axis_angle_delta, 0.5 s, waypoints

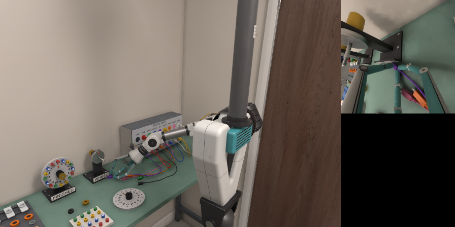R 656 -36 12, 48 56 -67, -44 -50 -74, 12, tips 0 -22 199, 7 2 200, -8 2 200. Base. Camera -272 614 716, 61 -74 -29, -77 -64 2

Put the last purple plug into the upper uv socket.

position: -2.4 -1.3 6.2; gripper: 1.8; thumb: 0.0 0.0 -0.1; index: -1.9 -0.2 -1.0; middle: 2.2 -0.4 -1.0
base: 0.0 0.0 0.0
